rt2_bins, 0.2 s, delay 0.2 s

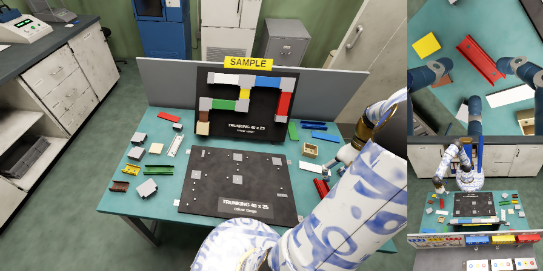R 355 -254 997, -20 -6 -98, 91 37 -21, 57, tips 0 -37 147, 31 18 147, -31 18 147. Base. Camera 18 161 1553, 65 8 -76, 12 -99 0

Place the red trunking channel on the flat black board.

0 129 127 122 128 128 118 152 128 128 128 128 128 128 128 128 128 128 128 128
